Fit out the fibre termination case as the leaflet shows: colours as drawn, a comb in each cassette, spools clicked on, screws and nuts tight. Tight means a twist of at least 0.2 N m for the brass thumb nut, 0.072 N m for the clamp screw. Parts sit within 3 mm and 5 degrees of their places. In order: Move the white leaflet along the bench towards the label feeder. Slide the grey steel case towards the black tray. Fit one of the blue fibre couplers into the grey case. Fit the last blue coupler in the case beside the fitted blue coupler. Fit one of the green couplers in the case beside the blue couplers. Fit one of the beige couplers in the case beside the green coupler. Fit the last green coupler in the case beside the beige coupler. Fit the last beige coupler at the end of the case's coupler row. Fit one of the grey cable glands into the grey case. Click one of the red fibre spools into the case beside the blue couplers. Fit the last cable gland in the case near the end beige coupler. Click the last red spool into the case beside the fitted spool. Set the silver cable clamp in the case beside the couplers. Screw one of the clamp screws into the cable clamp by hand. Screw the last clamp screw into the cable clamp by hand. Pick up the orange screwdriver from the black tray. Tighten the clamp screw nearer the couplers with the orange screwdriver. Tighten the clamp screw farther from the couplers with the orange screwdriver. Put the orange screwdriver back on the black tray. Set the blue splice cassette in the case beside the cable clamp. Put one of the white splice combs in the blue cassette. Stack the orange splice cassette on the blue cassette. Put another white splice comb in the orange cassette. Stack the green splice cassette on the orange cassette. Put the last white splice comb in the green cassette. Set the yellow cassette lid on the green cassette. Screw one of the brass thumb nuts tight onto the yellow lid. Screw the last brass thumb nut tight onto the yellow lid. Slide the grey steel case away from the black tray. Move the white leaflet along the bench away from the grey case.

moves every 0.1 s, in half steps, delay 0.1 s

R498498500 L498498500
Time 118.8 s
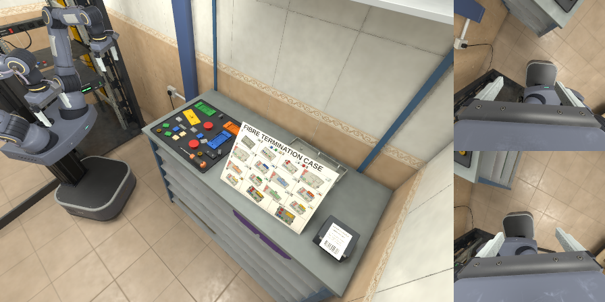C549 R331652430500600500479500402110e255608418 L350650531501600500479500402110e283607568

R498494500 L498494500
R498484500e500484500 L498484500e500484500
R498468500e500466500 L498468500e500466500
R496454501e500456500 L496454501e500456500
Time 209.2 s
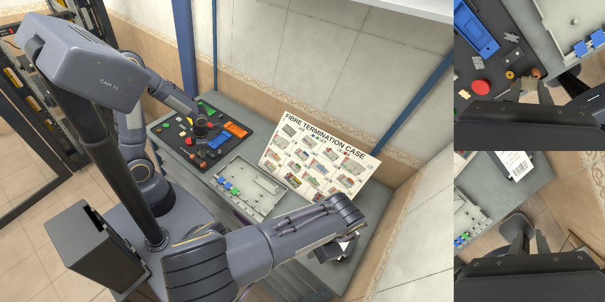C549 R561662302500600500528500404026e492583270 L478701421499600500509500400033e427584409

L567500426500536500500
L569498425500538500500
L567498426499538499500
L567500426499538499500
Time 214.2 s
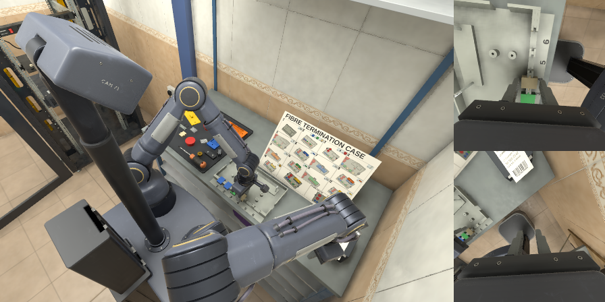C549 R561662302500600500528500404026e492583270 L522713374499600500433499426043e474600400

L471430528500484500500
L456450546500474500500
L443478561500466500500
L438496568500464500500
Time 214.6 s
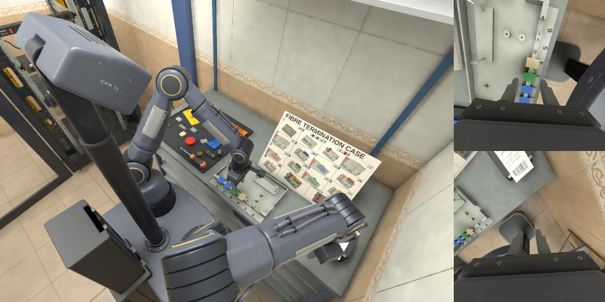C549 R561662302500600500528500404026e492583270 L515702382500600500444500417046e462592402

L437498567500464500500
L437498567500464500500
L440500567500464500500
L440500567500464500500
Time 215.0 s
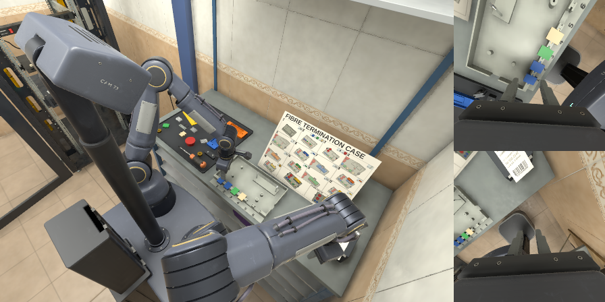C549 R561662302500600500528500404026e492583270 L502701396500600500468500405046e449588406

L437498567501462501500
L437498567501462501500
L438500566500464500500
L438500566500464500500
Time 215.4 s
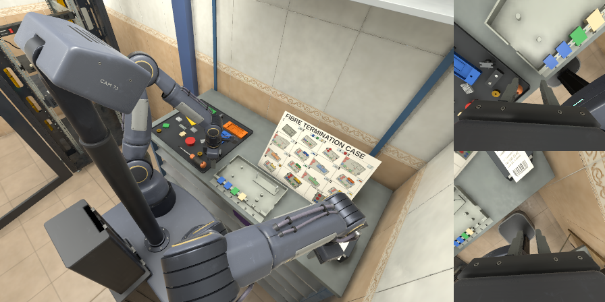C549 R561662302500600500528500404026e492583270 L488701411500600500497500400046e437586409

L440498567500464500500
L438498568501464501500
L438500566501464501500
L440500564501464499500
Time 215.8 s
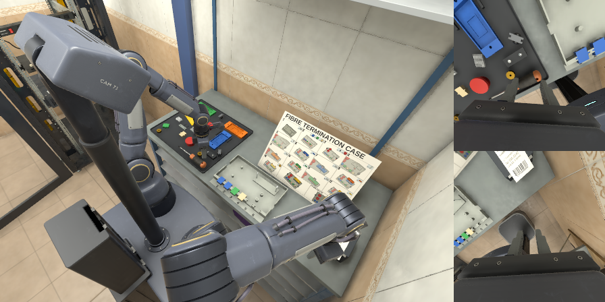C549 R561662302500600500528500404026e492583270 L475701426500600500524500403046e427585410

L438498568501464499500
L438498568500464500500
L438500566501464501500
L440500564501464501500
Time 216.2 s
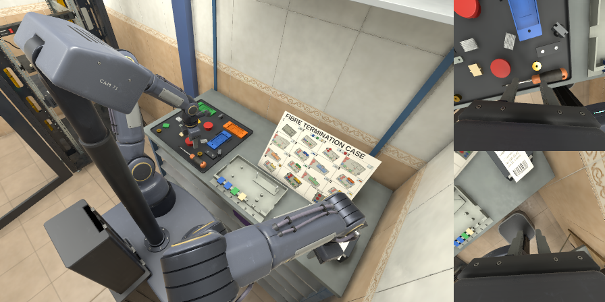C549 R561662302500600500528500404026e492583270 L462701441501600500549499413046e420585410

L440498567500462500500
L438498568500462500500
L438500568501464501500
L440500567501464501500
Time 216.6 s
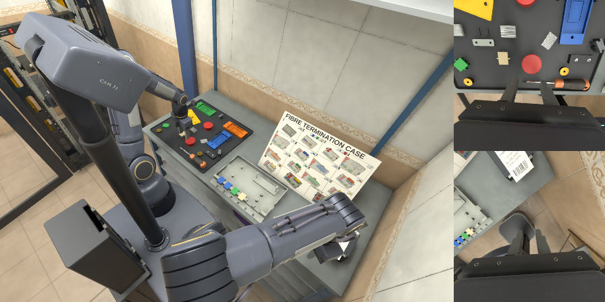C549 R561662302500600500528500404026e492583270 L451701454501600500569499428046e417586412

L438500566500462500500
L437500567501462499500
L438500568501464499500
L441498566501464501500
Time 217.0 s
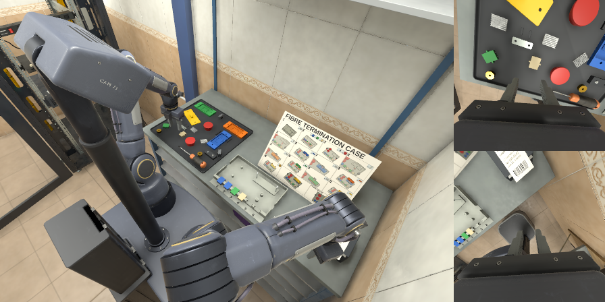C549 R561662302500600500528500404026e492583270 L436702470501600500588499453046e416588417

L440498564501464501500
L443502564500466500500
L445508559500468500500
L458522546500474500500
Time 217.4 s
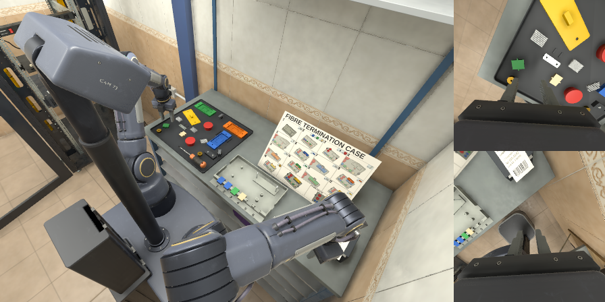C549 R561662302500600500528500404026e492583270 L423702485500600500597499478046e416593424

L474534528503484500500
L486540514503492500500
L494536503
L499522499
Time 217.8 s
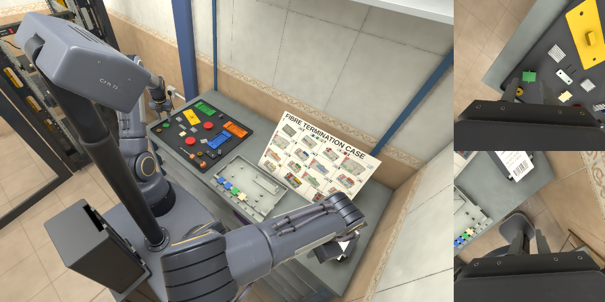C549 R561662302500600500528500404026e492583270 L418710490500600500599500489046e417599431

L500506497500500500500
hold
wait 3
L500498497
L501498496
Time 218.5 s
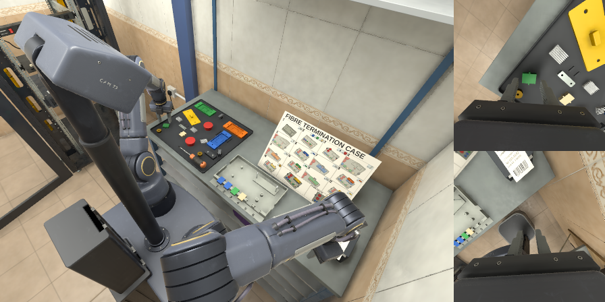C549 R561662302500600500528500404026e492583270 L418712490500600500599500489046e417600433

hold
hold
hold
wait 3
L497518497
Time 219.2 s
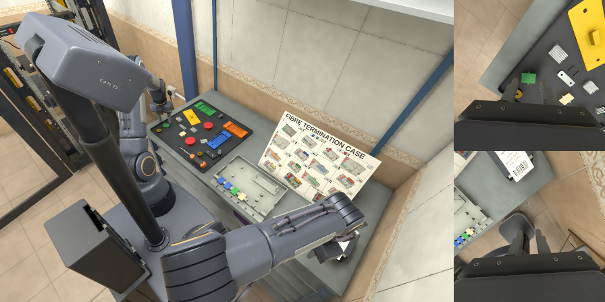C549 R561662302500600500528500404026e492583270 L418711490500600500599500489046e417600432

L496536499500498500500
L496538499
L499530499500500500477
L500516497
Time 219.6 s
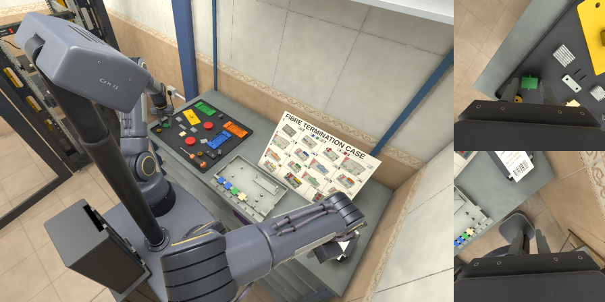C549 R561662302500600500528500404026e492583270 L418718490500600500599500489046e418603435

hold
hold
L499498499
hold
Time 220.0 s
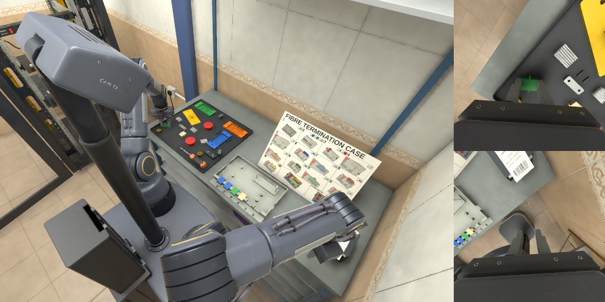C549 R561662302500600500528500404026e492583270 L418720490500600500599500489033e418604437

hold
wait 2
L500474497
L500446497
L506420492500504500500
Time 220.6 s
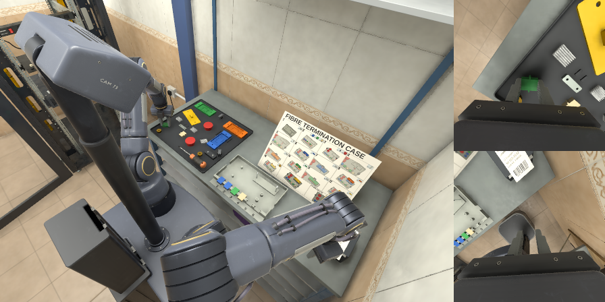C549 R561662302500600500528500404026e492583270 L418718490500600500599500489033e418603436

L516412479500510500500
L536434457500522500500
L555466436500532500500
L565488426499536501500
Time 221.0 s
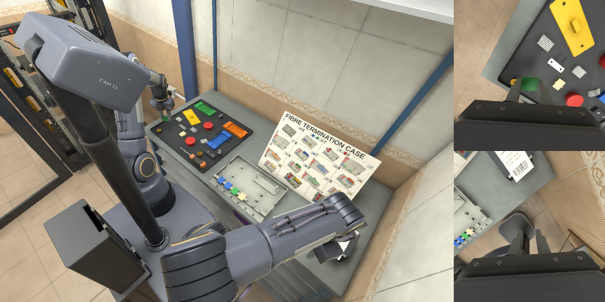C549 R561662302500600500528500404026e492583270 L423701484500600500597500477033e416594425

L566496424499538501500
L566500424500538500500
L565500426500538500500
L566498424500538500500
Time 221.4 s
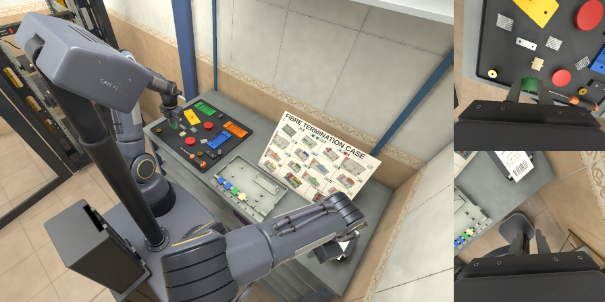C549 R561662302500600500528500404026e492583270 L438701468500600500587500451033e416588417

L567498426499538499500
L566498424499538499500
L565500426500538500500
L566500424500538500500
